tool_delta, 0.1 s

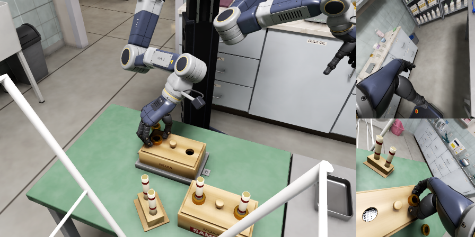R -61 591 577, -1 100 0, -90 -1 -44, 36, tips 14 21 124, 24 72 125, 6 72 125, -10 42 57, -22 41 52. L 502 427 716, -2 100 -4, -94 -3 -34, 96, tips 15 12 123, 21 -106 124, 4 -106 125, -13 -107 122, -28 -104 102. Base. Camera 682, 0 66 75, 100 -1 0

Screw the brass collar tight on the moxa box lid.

R499500492500500484505t500498500i500503500m500503499r500499503l501499505 L500500500 B500500500
